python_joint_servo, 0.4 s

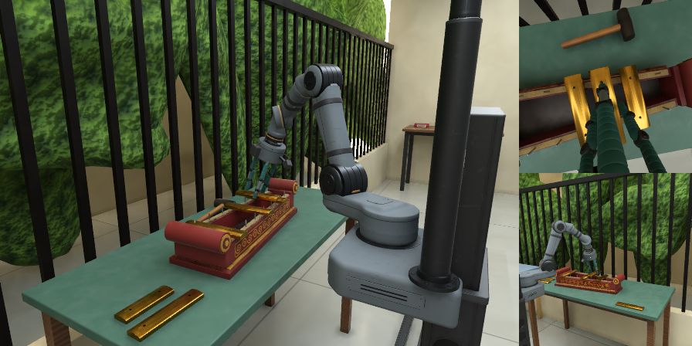R joints 26 4 14 114 8 41 -87, 578 -217 148, 36 1 -93, 50 -84 19, 52. Torso joints 629. Base. Camera -95 873 526, 50 -83 -24, -86 -51 -1
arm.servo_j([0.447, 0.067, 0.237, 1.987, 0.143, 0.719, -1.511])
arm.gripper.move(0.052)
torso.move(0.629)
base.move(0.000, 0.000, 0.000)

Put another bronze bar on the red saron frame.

arm.servo_j([0.452, 0.060, 0.268, 2.030, 0.200, 0.638, -1.531])
arm.gripper.move(0.040)
